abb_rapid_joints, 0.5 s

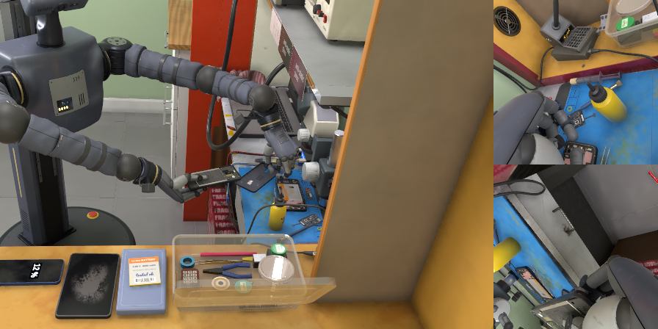R joints 108 22 -130 99 -24 -9 -55, 614 67 859, 45 88 16, 19 8 -98, 1, tips 15 37 124, 21 53 125, 4 53 125, -12 50 119, -27 49 109. L joints 86 25 -65 54 63 -71 17, 755 205 883, 0 0 -100, -99 16 0, 2, tips 18 -34 106, 19 -59 108, 6 -43 74, -10 -40 66, -21 -39 60. Torso joints 511. Camera 1371 -853 1711, -47 69 -55, 78 61 10
T_ROB_R: MoveAbsJ [108.2,22.3,-129.7,98.7,-24.5,-9.4,-55.5], vmax, fine, tool0;
T_ROB_R: g_MoveTo 1.4;
T_ROB_R: Set_thumb [15.3,36.6,124.2];
T_ROB_R: Set_index [21.3,53.3,125.2];
T_ROB_R: Set_middle [4.1,52.7,125.5];
T_ROB_R: Set_ring [-12.0,49.9,119.3];
T_ROB_R: Set_little [-27.4,48.9,108.8];
T_ROB_L: MoveAbsJ [85.9,25.1,-65.0,54.0,62.5,-70.8,16.7], vmax, fine, tool0;
T_ROB_L: g_MoveTo 1.9;
T_ROB_L: Set_thumb [17.6,-34.4,106.2];
T_ROB_L: Set_index [18.6,-59.4,107.9];
T_ROB_L: Set_middle [6.5,-43.3,74.2];
T_ROB_L: Set_ring [-10.2,-40.2,66.4];
T_ROB_L: Set_little [-21.4,-39.2,60.0];
Set_torso [510.8];

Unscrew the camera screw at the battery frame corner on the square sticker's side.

T_ROB_R: MoveAbsJ [105.1,6.5,-130.9,79.0,-17.5,-7.7,-51.3], vmax, fine, tool0;
T_ROB_R: g_MoveTo 0.0;
T_ROB_R: Set_thumb [17.1,64.7,111.1];
T_ROB_R: Set_index [19.0,31.6,114.2];
T_ROB_R: Set_middle [4.3,49.6,124.4];
T_ROB_R: Set_ring [-11.3,45.4,117.3];
T_ROB_R: Set_little [-27.3,48.8,108.8];
T_ROB_L: MoveAbsJ [85.6,25.3,-65.1,54.4,62.3,-70.6,16.9], vmax, fine, tool0;
T_ROB_L: g_MoveTo 2.2;
T_ROB_L: Set_thumb [17.7,-34.2,106.6];
T_ROB_L: Set_index [18.5,-59.6,108.0];
T_ROB_L: Set_middle [6.3,-43.3,74.6];
T_ROB_L: Set_ring [-10.3,-40.1,66.6];
T_ROB_L: Set_little [-21.2,-38.8,59.8];
